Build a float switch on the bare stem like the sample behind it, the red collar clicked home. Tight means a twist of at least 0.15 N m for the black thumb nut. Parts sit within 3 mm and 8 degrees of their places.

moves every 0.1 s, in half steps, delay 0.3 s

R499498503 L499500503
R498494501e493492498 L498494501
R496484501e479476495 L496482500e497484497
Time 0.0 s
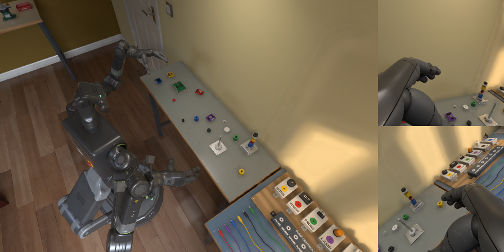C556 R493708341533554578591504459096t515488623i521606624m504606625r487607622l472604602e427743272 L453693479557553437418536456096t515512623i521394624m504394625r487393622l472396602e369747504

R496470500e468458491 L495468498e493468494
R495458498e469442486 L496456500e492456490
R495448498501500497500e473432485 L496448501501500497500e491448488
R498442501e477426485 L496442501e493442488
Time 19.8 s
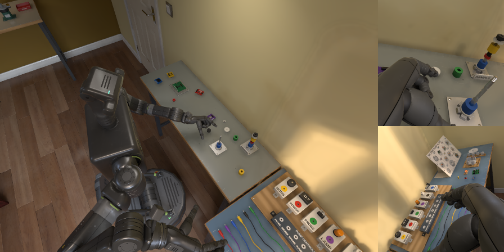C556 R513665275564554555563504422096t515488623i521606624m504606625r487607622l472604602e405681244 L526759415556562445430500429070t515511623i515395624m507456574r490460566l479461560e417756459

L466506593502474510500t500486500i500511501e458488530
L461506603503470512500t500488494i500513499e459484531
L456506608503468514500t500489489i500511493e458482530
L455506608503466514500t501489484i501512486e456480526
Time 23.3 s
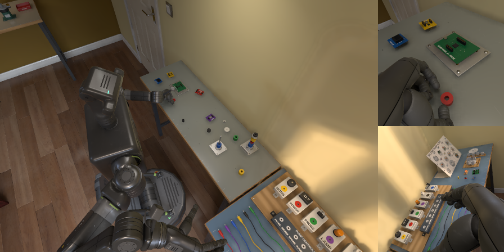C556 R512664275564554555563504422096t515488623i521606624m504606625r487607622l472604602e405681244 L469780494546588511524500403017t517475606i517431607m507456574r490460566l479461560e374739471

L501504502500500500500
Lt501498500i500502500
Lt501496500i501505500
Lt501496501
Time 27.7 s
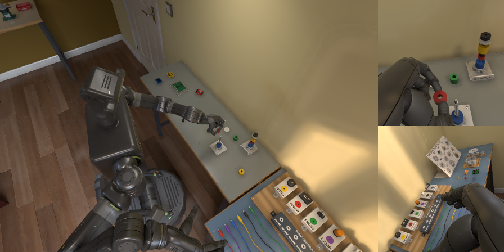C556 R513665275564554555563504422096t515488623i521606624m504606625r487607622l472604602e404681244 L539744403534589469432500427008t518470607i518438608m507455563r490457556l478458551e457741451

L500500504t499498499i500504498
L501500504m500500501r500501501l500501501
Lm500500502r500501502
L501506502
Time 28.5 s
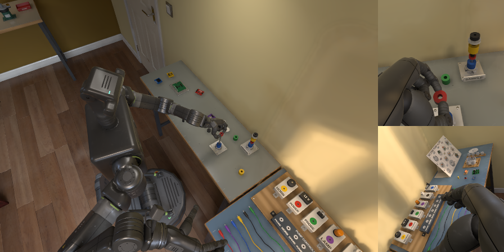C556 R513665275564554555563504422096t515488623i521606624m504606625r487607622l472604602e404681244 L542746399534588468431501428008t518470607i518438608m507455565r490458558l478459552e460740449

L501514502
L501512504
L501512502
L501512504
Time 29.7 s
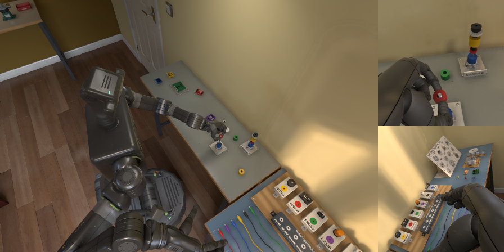C556 R513665275564554555563504422096t515488623i521606624m504606625r487607622l472604602e405681244 L542752400534588468431500428007t518469606i518438608m507456565r490458558l478459552e457743449

L499498503i500504498
Lm500501502
hold
L501500504
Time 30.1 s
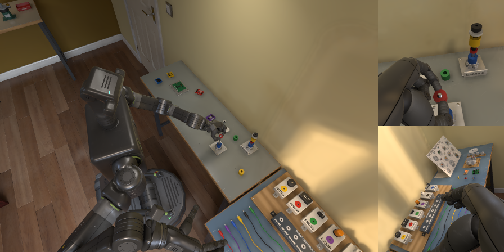C556 R513665275564554555563504422096t515488623i521606624m504606625r487607622l472604602e404681244 L542752400534588468431501428008t518469606i518438608m507455564r490458558l479459552e457743449

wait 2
L501522502
L501546502
L501562502e480516504
L501558504e482512503
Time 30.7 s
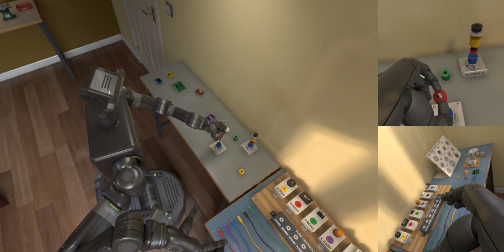C556 R513665275564554555563504422096t515488623i521606624m504606625r487607622l472604602e404681244 L542751400534588468431501428007t518469606i518438608m507456566r490458558l479459553e457743449

L501542504
L501530502
L501518502
L501510504t500499499i501503499
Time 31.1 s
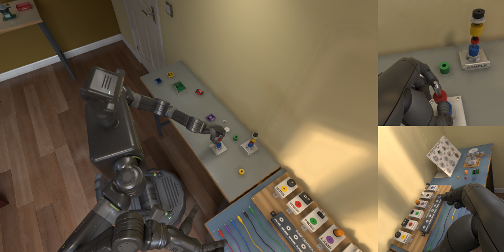C556 R513665275564554555563504422096t515488623i521606624m504606625r487607622l472604602e404681244 L542761400534588468431501428007t518469606i518438608m507456566r490458558l479459553e454746449

Li500501500
Lt500501500i500499500
Lt500502500i500499500
Lt500502500i500498500
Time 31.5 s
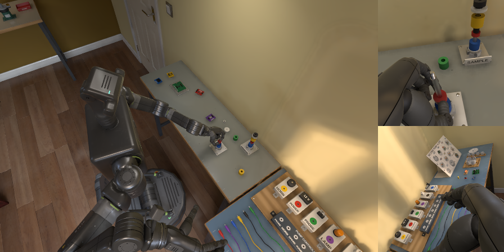C556 R513665275564554555563504422096t515488623i521606624m504606625r487607622l472604602e404681244 L542766400534588468431501428007t518469606i518438608m507456566r490458558l479459553e452747449

Lt500502500
hold
hold
L501498502t499500500i499499500m500500504r500500502l500501502
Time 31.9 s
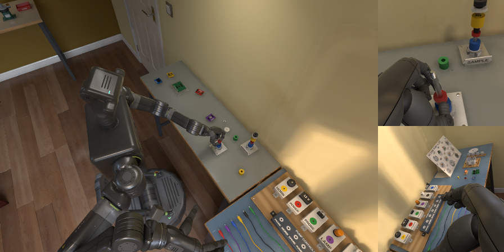C556 R513665275564554555563504422096t515488623i521606624m504606625r487607622l472604602e404681244 L542766400534588468431501428010t518471606i518436608m507456566r490458558l479459553e452747449

L501488502m500500506r500500504
L501478502m500500506l501502503
L501480502l501502503
L501490502i500500499m499500502r499500502
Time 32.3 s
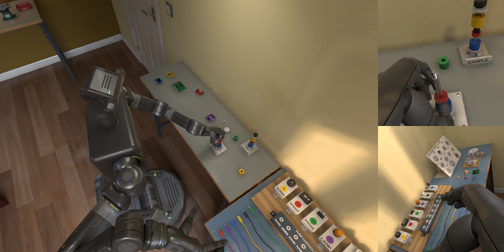C556 R513665275564554555563504422096t515488623i521606624m504606625r487607622l472604602e404681244 L542766400534588468431501428012t518472607i517435608m507456567r490458559l479459553e452747449

Ll500500502
Lm500500501r500500502
Lt500495500i501505500r500502503l500499502
hold
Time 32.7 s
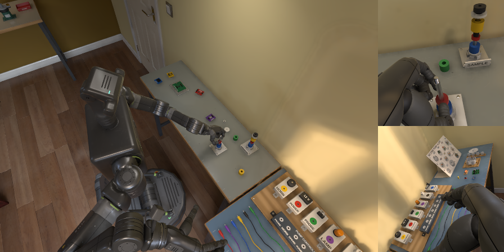C556 R513665275564554555563504422096t515488623i521606624m504606625r487607622l472604602e404681244 L541763400534588468431501428012t518472606i517434608m506456573r490458563l479462557e453746449

Li501505500
Lt500498500i500504500
hold
Lt500498500
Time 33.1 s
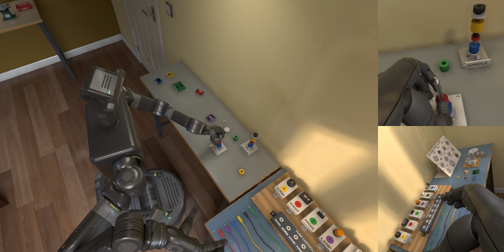C556 R513665275564554555563504422096t515488623i521606624m504606625r487607622l472604602e404681244 L541763400534588468431501428007t518469606i518438608m506456574r490460566l479461559e453746449

Lt500501499
Lt500498498i500504498m500500499r500500498l500500499
Lt500501500i500501500m500500501r501500500l500500501
Lt500498499i500502499m499500500r500500499l501500500
Lt500499501i500498501m500500501r500500501l500500501
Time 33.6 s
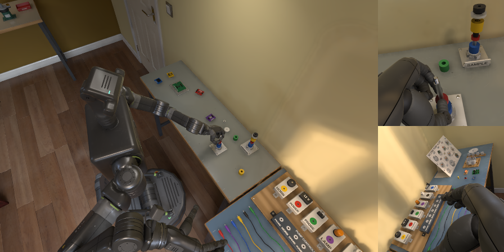C556 R513665275564554555563504422096t515488623i521606624m504606625r487607622l472604602e404681244 L541763400534588468431501428002t518466606i518441608m506456574r490460566l479461559e453746449

hold
L501498504
hold
hold
L503502501
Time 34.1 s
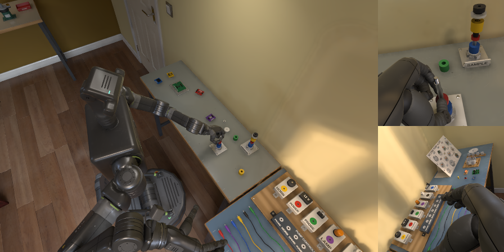C556 R513665275564554555563504422096t515488623i521606624m504606625r487607622l472604602e404681244 L541763400534588468431501428001t518465606i519442608m506457574r490460566l478461560e453746449

L504506500
L504510500
L503512501
L501514504
